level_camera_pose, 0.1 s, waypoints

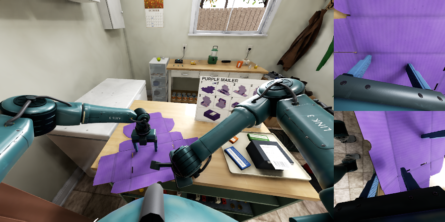R 38 482 205, -6 96 28, -23 -29 93, 57. L -108 524 334, 2 99 -12, 100 -2 1, 90. Base. Camera 541, 0 62 78, 100 0 0
R510621301494596528477471593057 L473631333502599488600498501090 B500500500

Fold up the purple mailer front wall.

R508618306492597523478476595055 L473633332501599486600499500090
